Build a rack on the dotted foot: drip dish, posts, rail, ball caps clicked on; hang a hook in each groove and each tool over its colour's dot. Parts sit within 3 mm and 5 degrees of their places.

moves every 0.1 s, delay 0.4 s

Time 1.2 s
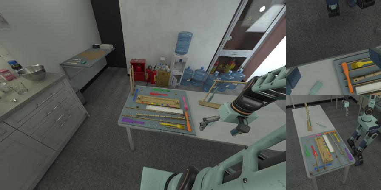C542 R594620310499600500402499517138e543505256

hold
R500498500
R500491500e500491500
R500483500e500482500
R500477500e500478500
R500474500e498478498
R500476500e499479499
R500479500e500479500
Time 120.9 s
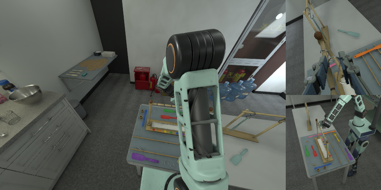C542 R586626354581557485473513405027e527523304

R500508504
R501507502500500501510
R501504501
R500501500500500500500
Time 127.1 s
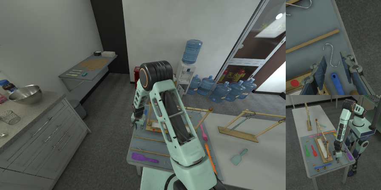C542 R492694354498600499404498529034e512545322

R500514504
R500511501
R500502498
R500494494
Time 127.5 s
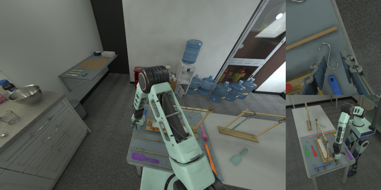C542 R491702356498600499404499529034e510552325

R501494486
R502497480
R502501481
R502503486
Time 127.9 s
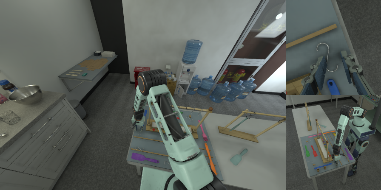C542 R491706357498600499404499529034e509556327

R501505493
R500508498
R499509500
R500508500
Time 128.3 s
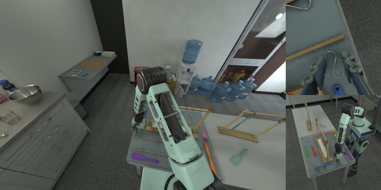C542 R492704350498600499404498529034e509552325

R500508500
R499508500499500501491
R499508500
hold
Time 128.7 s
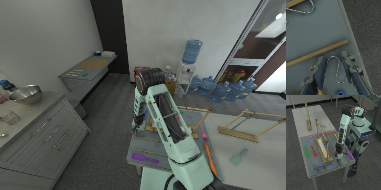C542 R492707348498600499404499529034e507554325

hold
hold
hold
hold
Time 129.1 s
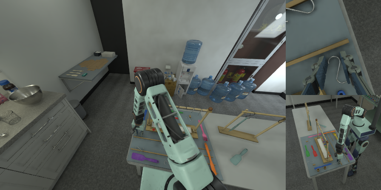C542 R493707349499600499404500529027e506554326

hold
R498495500
R501482500500499500500
R511471498498496496500
R519467496495491492500
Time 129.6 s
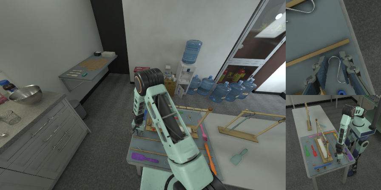C542 R493707349500600499404500529027e506554326

R528466494492487487500
R535464492490484483500
R538463491489482481500
R540463492489481480500
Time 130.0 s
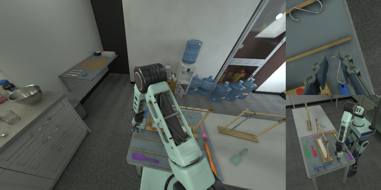C542 R496698348504600497403504525027e507548322

R541462493490481480500
R540461492490482481500
R540461491488482482500
R541460491487482484500
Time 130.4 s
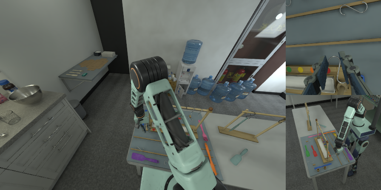C542 R511682344530595487404530498027e505540315

R542459492487483488500
R542459491486484491500
R541460491485485493500
R540461492485486495500
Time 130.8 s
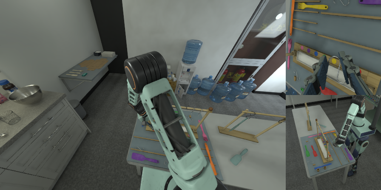C542 R528665340557581485420550466027e503535308

R540461492484486496500
R541461492484486496500
R540462496483486496500
R538465505482485496500
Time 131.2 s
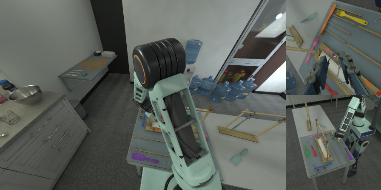C542 R547647336569571485438548438027e509526302

R529477524482486496500
R518489539484488497500
R509497537488491497500
R505499526492494498500
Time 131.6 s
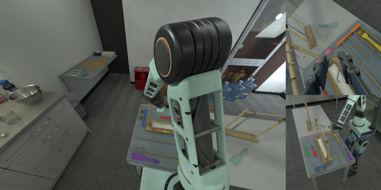C542 R564630334576563484456532416027e519518294

R502500512496496499500
R500501504
hold
hold
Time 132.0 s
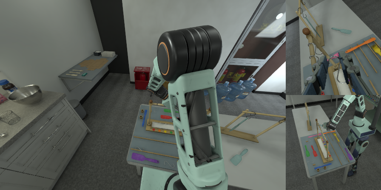C542 R572626348580557483471513405027e522521299

hold
hold
hold
R502500508501500500500
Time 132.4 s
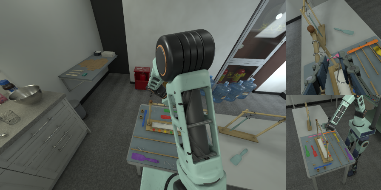C542 R572626350581556484473511404027e521522302

R503501515
R503502517501501500500
R502502516502501500500
R502505513
R501508509
R501509507
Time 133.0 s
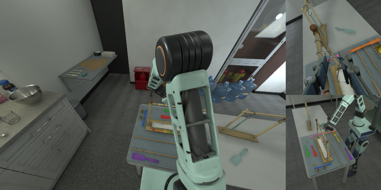C542 R573626353581557485473512404027e521524304

R501509507
R501508505
R500507503500500500510
R500504501
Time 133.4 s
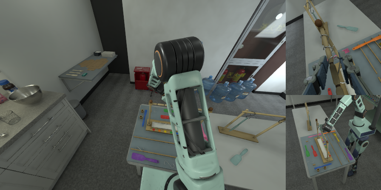C542 R573628359581557484472514405027e521527308

hold
hold
hold
hold
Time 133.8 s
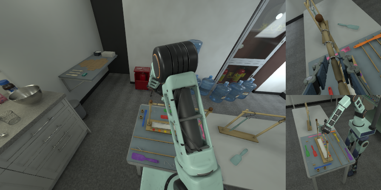C542 R574632361581557484472514405029e520530311

hold
hold
hold
hold
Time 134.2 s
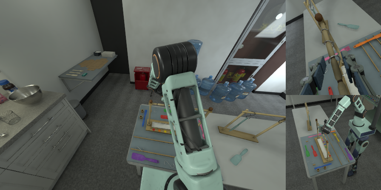C542 R574632361581557485472514405037e520530311

hold
hold
hold
hold
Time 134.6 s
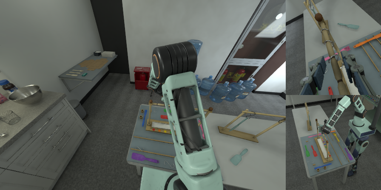C542 R574632361581557485472514405037e520530311

hold
hold
hold
hold
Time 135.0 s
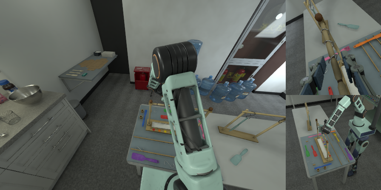C542 R574632361581557485472514405037e520530311

R492492501
R483483502501501500500
R480480495505504501500
R482481486509508502497
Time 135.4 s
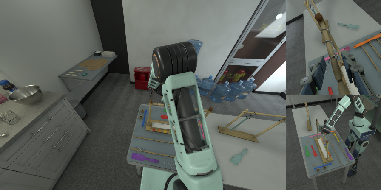C542 R574632361581557485472514405037e520530311

R487485474515513503500
R491489465520516504500
R493491461521518504500
R493492461521519504500
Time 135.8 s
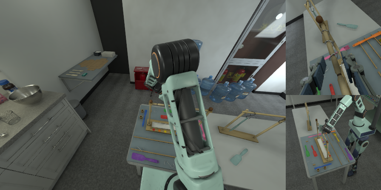C542 R568626361580558485470517406037e520527307

R491496465521520504500
R488500468521521504500
R485507474520522504500
R481514480518522505500
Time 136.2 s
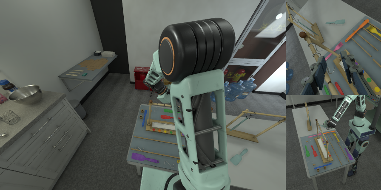C542 R563621347573566485449539423034e522517293

R477521487517523505500
R474527492516524505500
R473530495515525505500
R473531495516524505500
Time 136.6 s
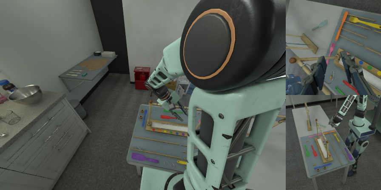C542 R558621333564575486427555458034e527510279

R472531495516524506500
R472530495516524506500
R473530496516524506500
R473530495516525506500
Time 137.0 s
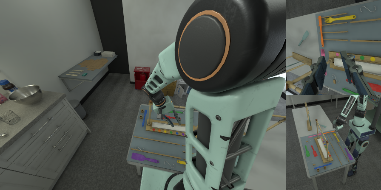C542 R547632328554583485416555501034e524511280

R472531495514526506500
R472530496512526506500
R472530496511526506500
R473530495510526507500
